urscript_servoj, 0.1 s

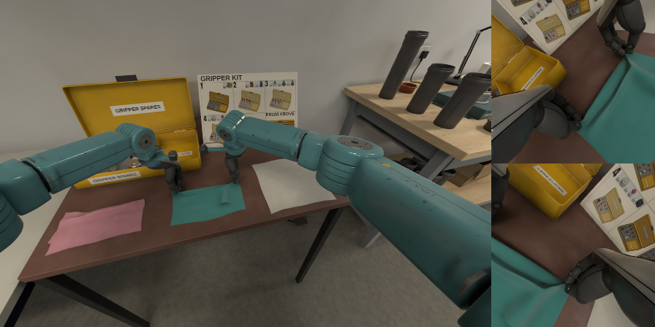R joints 86 10 -82 54 63 -81 52, 618 -96 24, -39 0 -92, 91 -15 -39, 0, tips 16 44 122, 22 55 124, 4 55 123. L joints 93 15 -97 53 90 -63 24, 620 99 25, -39 0 -92, -88 28 38, 0, tips 15 -43 123, 20 -55 125, 4 -52 123. Torso joints 255. Base. Head -14 41. Camera 171 -21 498, 73 -19 -66, -25 -97 0
servoj([1.5087, 0.1754, -1.4276, 0.9395, 1.0948, -1.4094, 0.9140]) # right
rq_move(255) # right
set_thumb([0.016, 0.044, 0.122]) # right
set_index([0.022, 0.055, 0.124]) # right
set_middle([0.004, 0.055, 0.123]) # right
servoj([1.6245, 0.2639, -1.6916, 0.9327, 1.5679, -1.1026, 0.4250]) # left
rq_move(255) # left
set_thumb([0.015, -0.043, 0.123]) # left
set_index([0.020, -0.055, 0.125]) # left
set_middle([0.004, -0.052, 0.123]) # left
set_torso([0.255])
set_base([0.000, 0.000, 0.0000])
set_head([-0.2505, 0.7204])

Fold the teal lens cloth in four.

servoj([1.5115, 0.1713, -1.4261, 0.9328, 1.0955, -1.4115, 0.9105]) # right
rq_move(230) # right
set_thumb([0.016, 0.034, 0.124]) # right
set_index([0.021, 0.061, 0.125]) # right
set_middle([0.004, 0.063, 0.125]) # right
servoj([1.6259, 0.2608, -1.6883, 0.9242, 1.5710, -1.1064, 0.4180]) # left
rq_move(236) # left
set_thumb([0.015, -0.035, 0.124]) # left
set_index([0.021, -0.061, 0.125]) # left
set_middle([0.004, -0.062, 0.125]) # left
set_head([-0.2524, 0.7204])
